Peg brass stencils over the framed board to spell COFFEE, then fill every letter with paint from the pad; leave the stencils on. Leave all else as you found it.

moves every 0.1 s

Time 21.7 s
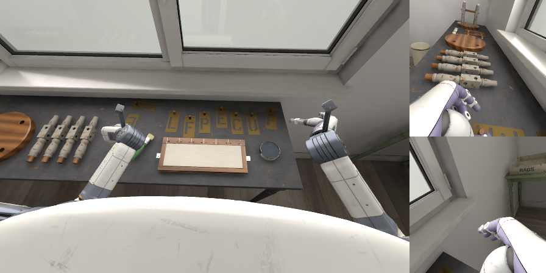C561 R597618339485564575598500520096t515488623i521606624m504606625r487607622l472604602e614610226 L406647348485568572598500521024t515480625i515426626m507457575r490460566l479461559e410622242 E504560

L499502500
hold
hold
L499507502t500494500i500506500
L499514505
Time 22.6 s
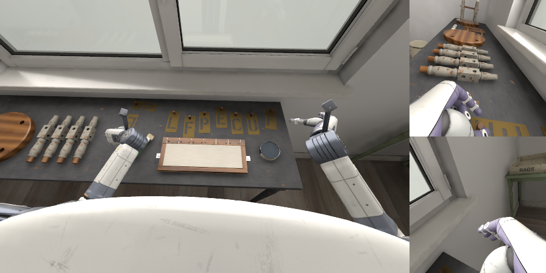C561 R597618339485564575598500520096t515488623i521606624m504606625r487607622l472604602e614610226 L405656351485568572598500521010t515472625i515436626m507457575r490460566l479461559e411623244 E504560

L499517502t500495500i501507500
L500515502500500500500t500495500i501507500
L500509500t500494500i501505500
Lt500496498i500505498m500500499
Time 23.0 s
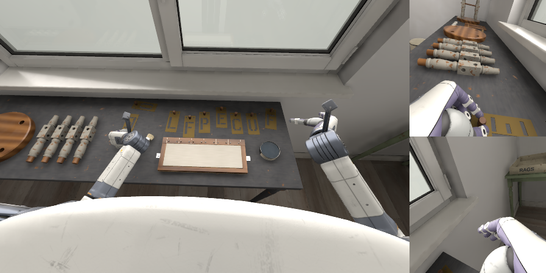C561 R597618339485564575598500520096t515488623i521606624m504606625r487607622l472604602e614610226 L404661352484568572598500521004t515468625i516441627m507457575r490460566l479461559e412624244 E504560

Lt500491497i501510496m500500497r500499498l500500499
Lt501487495i502514494r500500497l500500497
Lt501486496m500500497r500500497
Lm500500497r500500497l501499497
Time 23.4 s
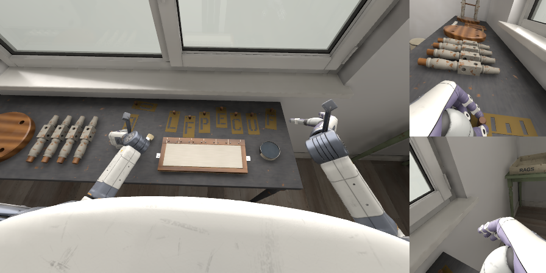C561 R597618339485564575598500520096t515488623i521606624m504606625r487607622l472604602e614610226 L404662352485568571598500521003t515467624i516443625m507456572r490460564l479461557e412624244 E504560

Lm500500497r500500497
Lm500500497r500500497l501499498
Lm500500497r500500497l500500498
L500499501
L500492501m500500497r500499497l500500498
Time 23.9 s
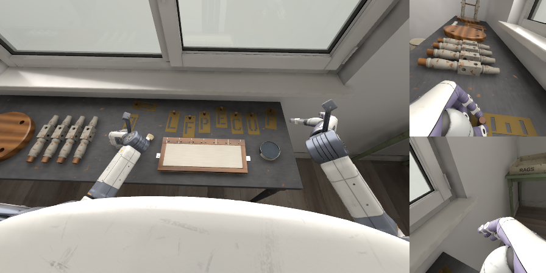C561 R597618339485564575598500520096t515488623i521606624m504606625r487607622l472604602e614610226 L404661352485568571598500521003t515467624i516443625m507456567r490460559l479460553e412624244 E504560

L500483500
L500472500m500500497l500499498
L501464500m500499498r499499499e493496502
L506461499e494496504
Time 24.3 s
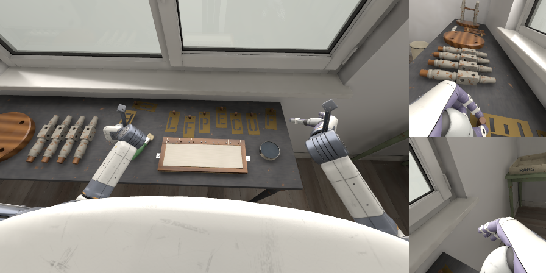C561 R597618339485564575598500520096t515488623i521606624m504606625r487607622l472604602e614610226 L405649352485568571598500521003t514467624i516443625m507455564r490459557l478459551e411623245 E504560

L511466498500502500500e496498504
L513476498500508500500m500500499r500499499l500499500
L513486498500514500500
L515492497501517500500
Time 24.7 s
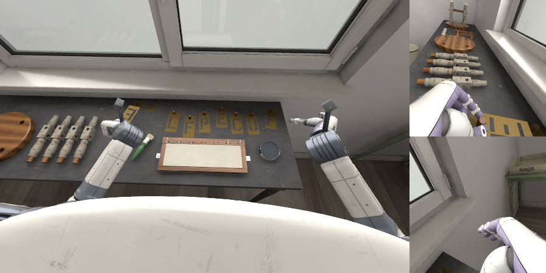C561 R597618339485564575598500520096t515488623i521606624m504606625r487607622l472604602e614610226 L411640351494568573600500508003t514467624i516443625m507455563r490458556l478458551e407621244 E504560

L517495497501519500500
L521497497500520500500e479487487
L523499497500519500500e479486490
L523500497501519499500
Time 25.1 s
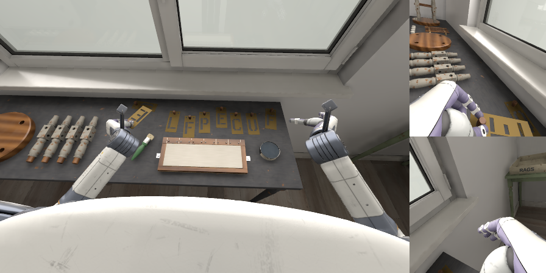C561 R597618339485564575598500520096t515488623i521606624m504606625r487607622l472604602e614610226 L420639349515568572598500480003t514467624i516443625m507455563r490458556l478458551e399616238 E504560

L522500497501519499500
L523500496500519500500
L523499497500519500500
L523500497500519500500e481484501
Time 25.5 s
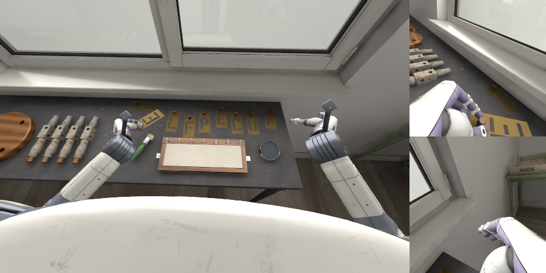C561 R597618339485564575598500520096t515488623i521606624m504606625r487607622l472604602e614610226 L431639348534568565589500454003t514467624i516443625m507455563r490458556l478458551e392611236 E504560

L523500498500519499500e481484503
L524500498500519499500t503486496r500499500e483484505
L524499497500519500500e484484507
L523499497500519500500e485484509
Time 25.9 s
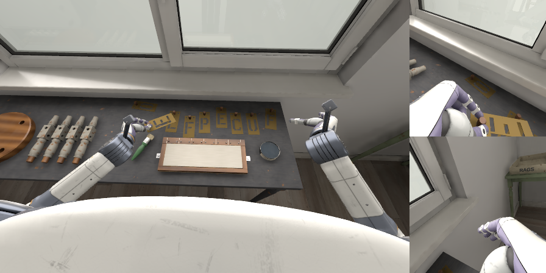C561 R597618339485564575598500520096t515488623i521606624m504606625r487607622l472604602e614610226 L442639346551568553573500431003t515467625i516443625m507455563r490457556l478458551e385604238 E504560

L523500498500519499500e485485511
L524500498500519499500e486485514
L524500498500519500500e488485517
L524499498501519500500e489484518
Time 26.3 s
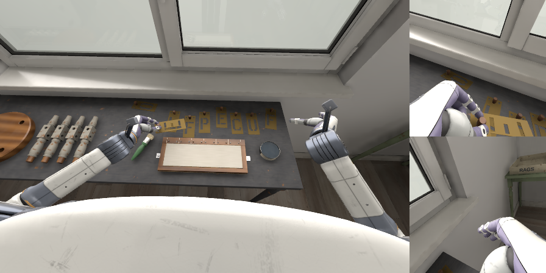C561 R597618339485564575598500520096t515488623i521606624m504606625r487607622l472604602e614610226 L453639345564568537551500414003t515467625i516443625m507455563r490457556l478458551e380598244 E504560

L524500498500519500500
L524500498500519499500
L524499499500519499500
L524499499500519500500
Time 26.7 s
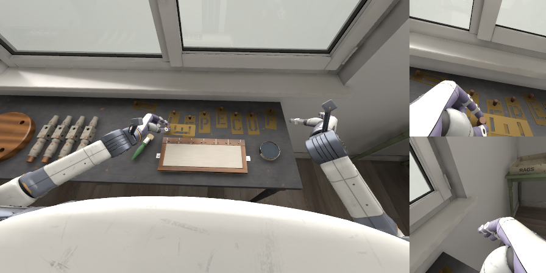C561 R597618339485564575598500520096t515488623i521606624m504606625r487607622l472604602e614610226 L463639344572567519525500403003t515467625i516443625m507455563r490457556l478458551e376593253 E504560

L525499498500519500500
L524500498500519500500
L525500498500519499500
L525500499500519499500
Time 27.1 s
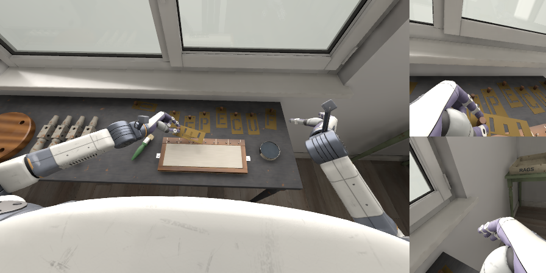C561 R597618339485564575598500520096t515488623i521606624m504606625r487607622l472604602e614610226 L474639342575567498498500400003t515467625i516443625m507455563r490457556l478458551e376587266 E504560

L525500499499519500500
L524499499499518500500
L524499498500518500500e511470545
L519500497500514500500e512474537
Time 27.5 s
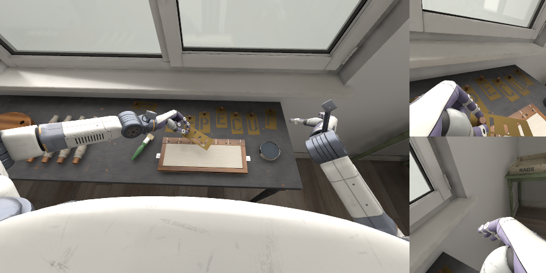C561 R597618339485564575598500520096t515488623i521606624m504606625r487607622l472604602e614610226 L484639341572566479472500404003t515467625i516443625m507455563r490457556l478458551e379576284 E504560

L514499498500510500500
L510500500500508500500e510487520
L510500500500507501500e508504508
L511500500500508500500e506515500
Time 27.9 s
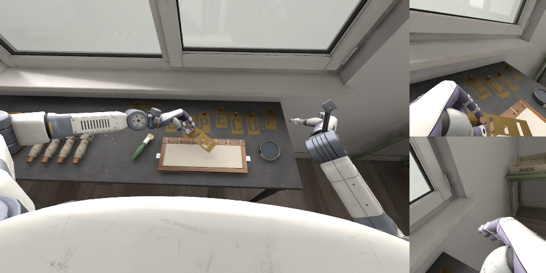C561 R597618339485564575598500520096t515488623i521606624m504606625r487607622l472604602e614610226 L489639340568567471461500408003t515467625i516443625m507455563r490457556l478458551e383571293 E504560

L516500498499512500500e510525499
L522499498499516500500
L526500498500518500500
L527500499500518499500
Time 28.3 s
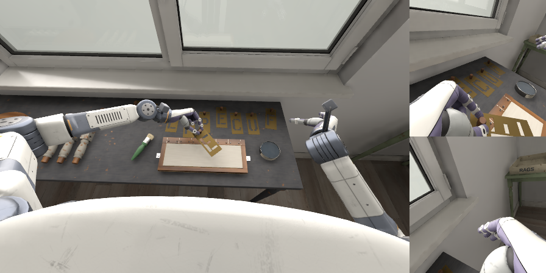C561 R597618339485564575598500520096t515488623i521606624m504606625r487607622l472604602e614610226 L498639339560567456441499419003t515467625i516443625m507455563r490457556l478458551e389580295 E504560

L527500498500519499500
L527499498500519500500
L527500498500519500500
L527500498500518500500
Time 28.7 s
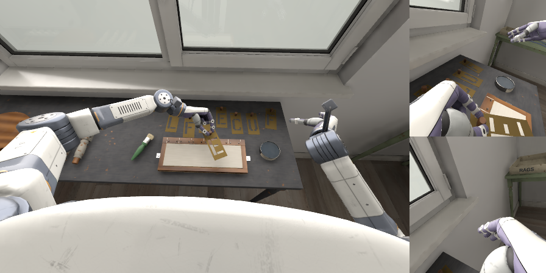C561 R597618339485564575598500520096t515488623i521606624m504606625r487607622l472604602e614610226 L508639338546566441421499439003t515467625i516443625m507455563r490457556l478458551e403586303 E504560

L526502498500518500500
L524503498500519500500e541502520
L521505498500518500500
L517507499500515500500
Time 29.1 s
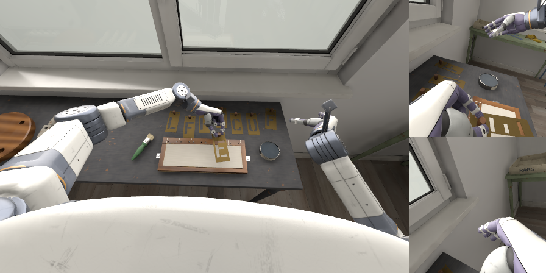C561 R597618339485564575598500520096t515488623i521606624m504606625r487607622l472604602e614610226 L517641336529566431408500461003t515467625i516443625m507455563r490457556l478458551e419589310 E504560

L514514498500510500500
L512519498500505500500
L508522498
L504520499
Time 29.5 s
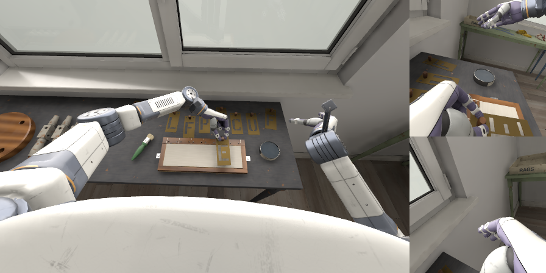C561 R597618339485564575598500520096t515488623i521606624m504606625r487607622l472604602e614610226 L522648336524566428405500468003t515467625i516443625m507455563r490457556l478458551e430592312 E504560

L501513500
hold
hold
hold
hold
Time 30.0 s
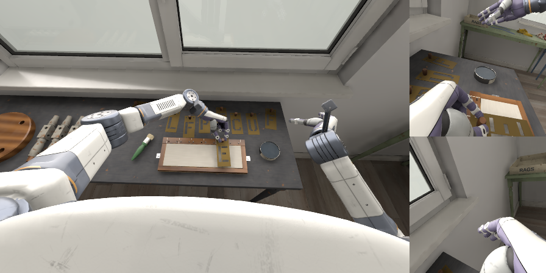C561 R597618339485564575598500520096t515488623i521606624m504606625r487607622l472604602e614610226 L522651336524566429405500468003t515467625i516443625m507455563r490457556l478458551e432594311 E504560

hold
L500500501
hold
hold
hold
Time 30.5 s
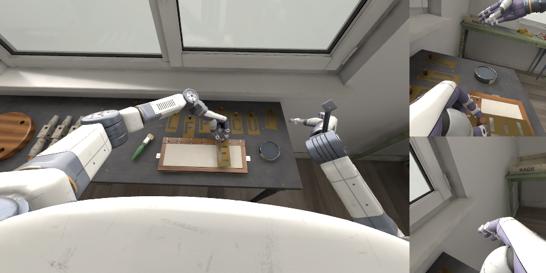C561 R597618339485564575598500520096t515488623i521606624m504606625r487607622l472604602e614610226 L522651336524566429405500468003t515467625i516443625m507455563r490457556l478458551e432594311 E504560

L500500500499501500500
L501501500498502501500
L501503500497502501500
L501505500496503502500
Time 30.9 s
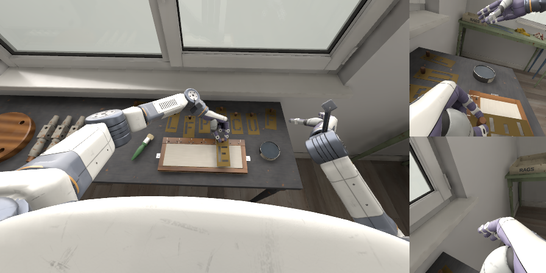C561 R597618339485564575598500520096t515488623i521606624m504606625r487607622l472604602e614610226 L522652336521564426405497470003t515467625i516443625m507455563r490457556l478458551e434594311 E504560

L501505500496503502500
L501503500496503501500t502486495i502512496
L500503500497502501500
L500504500
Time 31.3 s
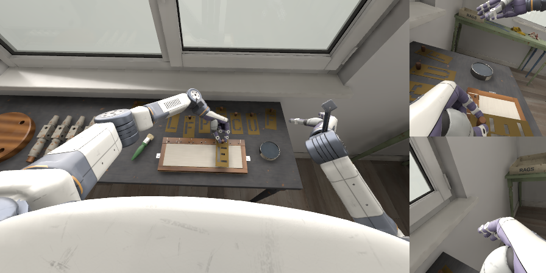C561 R597618339485564575598500520096t515488623i521606624m504606625r487607622l472604602e614610226 L522653336518560422404494474003t515466624i516442626m507455563r490457556l478458551e440594312 E504560

L500505501
L500505501
L500505501501500500500
L500505500
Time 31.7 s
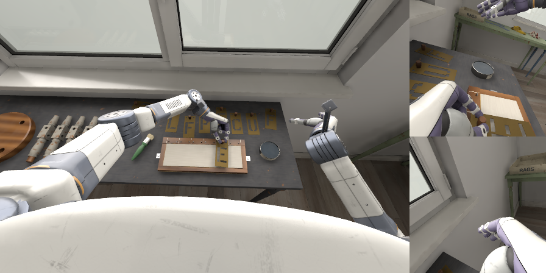C561 R597618339485564575598500520096t515488623i521606624m504606625r487607622l472604602e614610226 L522655336517561423404494474003t516466624i516442626m507455563r490457556l478458551e442594312 E504560

L500505500502500500500
L500503501
hold
hold
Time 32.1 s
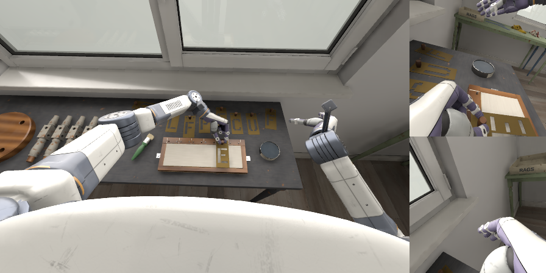C561 R597618339485564575598500520096t515488623i521606624m504606625r487607622l472604602e614610226 L522656336517562424404495474003t516467624i516443626m507455563r490457556l478458551e442595312 E504560

L500500501t500488497i502510497
L500499501t500495499i501504499
Lt500501500i500499500
L500498501t500502500i499497500
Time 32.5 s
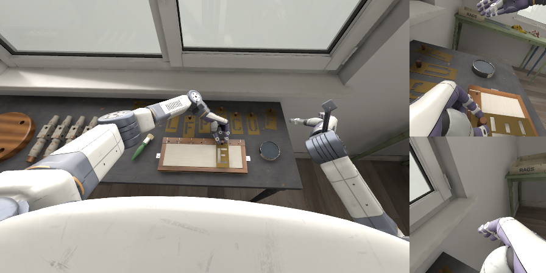C561 R597618339485564575598500520096t515488623i521606624m504606625r487607622l472604602e614610226 L522656336517562424404495474006t516469625i516442626m507455563r490457556l478458551e442595312 E504560

Lt500504500i499495500
L500497500t500512499i499485499m500501504r500502503l501502502
L500492499t500510500i499488500r500503504l500501503
L500484500500501500500t499505500m500501508r500503504l500502506e491492505
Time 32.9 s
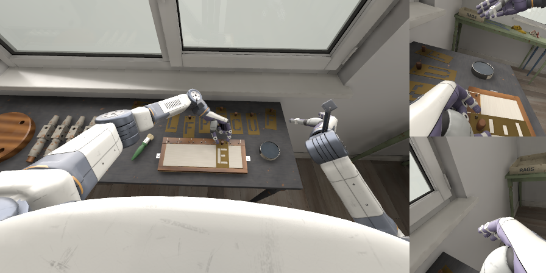C561 R597618339485564575598500520096t515488623i521606624m504606625r487607622l472604602e614610226 L522653336517562424404495474022t516479624i515429626m507456566r490460560l478460554e440594312 E504560

L497472502r500501505l500501504e485486508
L494464505500499500500m499500506r500500504e479483508
L491470508500493500500r500499503l501500502
L490482508500488500500r500500502
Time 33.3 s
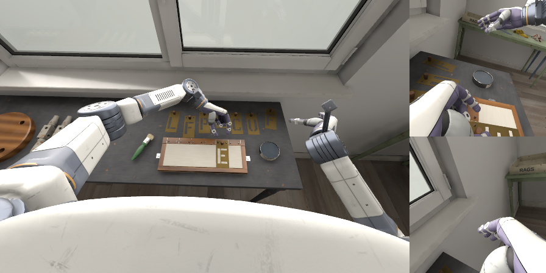C561 R597618339485564575598500520096t515488623i521606624m504606625r487607622l472604602e614610226 L519641339522563425405495468022t515479624i515428626m506457573r490460564l479461558e432589314 E504560

L489491507500484500500m500500501r500500502l500500502
L489495507501482500500
L488497507501482500500l500500501
L488497508501482499500
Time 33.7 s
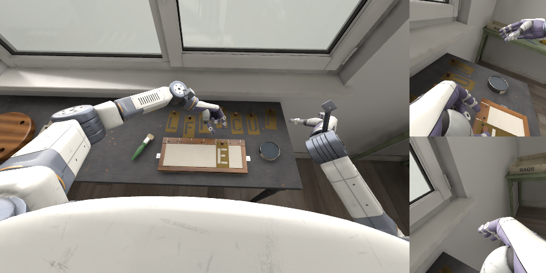C561 R597618339485564575598500520096t515488623i521606624m504606625r487607622l472604602e614610226 L515639342540564434416495445022t515479624i515427626m506457574r490460566l478461559e418588310 E504560

L488498509501482500500
L488500509501482500500e474494491
L487501510501482500500
L486501510500482500500
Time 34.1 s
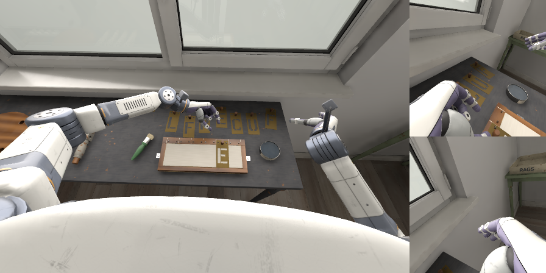C561 R597618339485564575598500520096t515488623i521606624m504606625r487607622l472604602e614610226 L511638347556564448434496425022t515479624i515427626m506457574r490460566l478461559e407586306 E504560

L486501510501482500500
L487501509501482500500
L488501510501482501500
L488501510501482501500
